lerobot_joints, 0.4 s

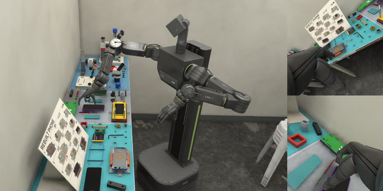R joints 98 44 -124 96 47 -46 100, 609 -222 73, 8 17 -98, 94 -33 2, 60, tips 8 -7 104, 17 29 61, 3 101 103, -12 102 97, -16 28 52. L joints 126 101 -119 138 75 -66 26, 386 322 206, 0 0 -100, -97 25 0, 81, tips 13 10 103, 18 -89 104, 3 -90 105, -11 -90 102, -24 -88 86. Torso joints 687. Base. Camera 1209 1214 1016, -52 -71 -48, -83 56 7
{"right_j1.pos": 97.8, "right_j2.pos": 44.0, "right_j3.pos": -123.6, "right_j4.pos": 95.6, "right_j5.pos": 47.5, "right_j6.pos": -46.4, "right_j7.pos": 100.0, "right_grip.pos": 75, "right_thumb_x.pos": 8.0, "right_thumb_y.pos": -7.4, "right_thumb_z.pos": 103.7, "right_index_x.pos": 17.0, "right_index_y.pos": 29.4, "right_index_z.pos": 60.5, "right_middle_x.pos": 3.0, "right_middle_y.pos": 101.3, "right_middle_z.pos": 103.1, "right_ring_x.pos": -12.2, "right_ring_y.pos": 101.5, "right_ring_z.pos": 97.4, "right_little_x.pos": -15.8, "right_little_y.pos": 28.5, "right_little_z.pos": 52.5, "left_j1.pos": 126.4, "left_j2.pos": 100.9, "left_j3.pos": -118.6, "left_j4.pos": 138.1, "left_j5.pos": 75.3, "left_j6.pos": -65.9, "left_j7.pos": 26.2, "left_grip.pos": 100, "left_thumb_x.pos": 12.6, "left_thumb_y.pos": 10.3, "left_thumb_z.pos": 103.3, "left_index_x.pos": 17.7, "left_index_y.pos": -89.1, "left_index_z.pos": 104.2, "left_middle_x.pos": 3.3, "left_middle_y.pos": -89.6, "left_middle_z.pos": 105.2, "left_ring_x.pos": -10.5, "left_ring_y.pos": -90.1, "left_ring_z.pos": 102.1, "left_little_x.pos": -23.6, "left_little_y.pos": -87.9, "left_little_z.pos": 85.7, "t1.pos": 687.2, "forward.pos": 0.0, "left.pos": 0.0, "turn_left.pos": 0.0}

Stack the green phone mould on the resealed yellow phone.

{"right_j1.pos": 91.8, "right_j2.pos": 33.1, "right_j3.pos": -120.5, "right_j4.pos": 60.9, "right_j5.pos": 70.2, "right_j6.pos": -36.2, "right_j7.pos": 73.5, "right_grip.pos": 74, "right_thumb_x.pos": 8.7, "right_thumb_y.pos": -7.0, "right_thumb_z.pos": 104.0, "right_index_x.pos": 17.0, "right_index_y.pos": 29.4, "right_index_z.pos": 60.4, "right_middle_x.pos": 3.1, "right_middle_y.pos": 101.6, "right_middle_z.pos": 104.0, "right_ring_x.pos": -12.2, "right_ring_y.pos": 101.7, "right_ring_z.pos": 97.3, "right_little_x.pos": -15.9, "right_little_y.pos": 28.5, "right_little_z.pos": 52.5, "left_j1.pos": 126.4, "left_j2.pos": 101.0, "left_j3.pos": -118.6, "left_j4.pos": 138.1, "left_j5.pos": 75.4, "left_j6.pos": -66.0, "left_j7.pos": 26.1, "left_grip.pos": 100, "left_thumb_x.pos": 12.6, "left_thumb_y.pos": 10.3, "left_thumb_z.pos": 103.3, "left_index_x.pos": 17.7, "left_index_y.pos": -89.1, "left_index_z.pos": 104.2, "left_middle_x.pos": 3.3, "left_middle_y.pos": -89.6, "left_middle_z.pos": 105.2, "left_ring_x.pos": -10.5, "left_ring_y.pos": -90.1, "left_ring_z.pos": 102.1, "left_little_x.pos": -23.6, "left_little_y.pos": -87.9, "left_little_z.pos": 85.7, "t1.pos": 687.3, "forward.pos": 0.0, "left.pos": -0.1, "turn_left.pos": 0.0}
